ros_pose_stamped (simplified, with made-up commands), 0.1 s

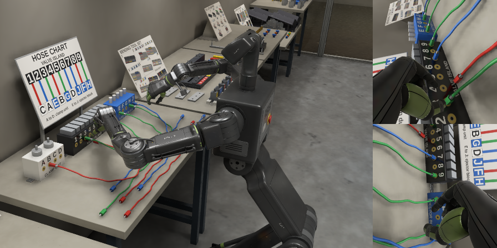R 526 -246 983, 36 -36 -86, 70 71 0, 13, tips 15 27 124, 15 67 125, 7 43 74, -10 41 66, -21 39 59. L 655 77 937, 64 -1 -76, -7 99 -8, 13, tips 15 -27 125, 15 -67 126, 7 -43 74, -10 -40 66, -21 -39 59. Base. Camera -299 1544 1804, 31 -85 -43, -93 -36 5
right_pose: {position: {x: 0.5262, y: -0.2462, z: 0.9830}, orientation: {x: 0.367, y: 0.892, z: -0.102, w: 0.244}}
right_gripper: {position: 0.0133}
right_thumb: {thumb_x: 0.0152, thumb_y: 0.0267, thumb_z: 0.1243}
right_index: {index_x: 0.0155, index_y: 0.0669, index_z: 0.1253}
right_middle: {middle_x: 0.0065, middle_y: 0.0432, middle_z: 0.0741}
right_ring: {ring_x: -0.0099, ring_y: 0.0406, ring_z: 0.0658}
right_little: {little_x: -0.0213, little_y: 0.0389, little_z: 0.0593}
left_pose: {position: {x: 0.6546, y: 0.0774, z: 0.9372}, orientation: {x: -0.049, y: 0.938, z: -0.025, w: 0.342}}
left_gripper: {position: 0.0131}
left_thumb: {thumb_x: 0.0152, thumb_y: -0.0271, thumb_z: 0.1246}
left_index: {index_x: 0.0151, index_y: -0.0671, index_z: 0.1256}
left_middle: {middle_x: 0.0066, middle_y: -0.0433, middle_z: 0.0741}
left_ring: {ring_x: -0.0098, ring_y: -0.0403, ring_z: 0.0662}
left_little: {little_x: -0.0214, little_y: -0.0391, little_z: 0.0595}
base: {forward: 0.0000, left: 0.0000, turn_left: 0.000}

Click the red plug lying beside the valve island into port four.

right_pose: {position: {x: 0.5263, y: -0.2466, z: 0.9828}, orientation: {x: 0.367, y: 0.892, z: -0.102, w: 0.244}}
right_thumb: {thumb_x: 0.0154, thumb_y: 0.0275, thumb_z: 0.1243}
right_index: {index_x: 0.0154, index_y: 0.0671, index_z: 0.1253}
right_ring: {ring_x: -0.0100, ring_y: 0.0402, ring_z: 0.0651}
right_little: {little_x: -0.0207, little_y: 0.0390, little_z: 0.0586}
left_pose: {position: {x: 0.6673, y: 0.0509, z: 0.9331}, orientation: {x: -0.015, y: 0.935, z: -0.037, w: 0.353}}
left_gripper: {position: 0.0140}
left_thumb: {thumb_x: 0.0153, thumb_y: -0.0268, thumb_z: 0.1247}
left_index: {index_x: 0.0149, index_y: -0.0676, index_z: 0.1256}
left_middle: {middle_x: 0.0065, middle_y: -0.0432, middle_z: 0.0741}
left_ring: {ring_x: -0.0098, ring_y: -0.0404, ring_z: 0.0662}
left_little: {little_x: -0.0212, little_y: -0.0394, little_z: 0.0595}
